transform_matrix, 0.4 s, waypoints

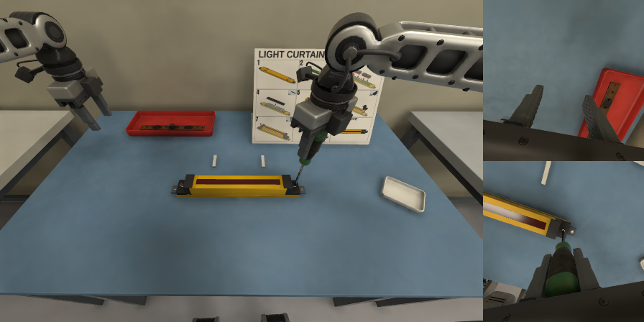R 404 -167 172, 0 0 -100, 50 -87 0, 29. L 570 377 152, 1 0 -100, 100 -5 1, 57. Base. Head -2 49. Camera 118 -3 466, 66 -3 -75, -4 -100 0
right matrix: 0.867 0.498 -0.001 0.404 0.498 -0.867 0.000 -0.167 -0.001 0.000 -1.000 0.172; gripper: 0.029
left matrix: 0.046 0.999 0.007 0.570 0.999 -0.046 -0.002 0.377 -0.002 0.007 -1.000 0.152; gripper: 0.057
base: 0.000 0.000 0.000
head: -0.042 0.850

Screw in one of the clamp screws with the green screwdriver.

right matrix: 0.918 -0.397 -0.003 0.404 -0.397 -0.918 -0.001 -0.165 -0.002 0.002 -1.000 0.170; gripper: 0.019
left matrix: 0.046 0.999 0.006 0.570 0.999 -0.046 -0.002 0.377 -0.002 0.006 -1.000 0.151
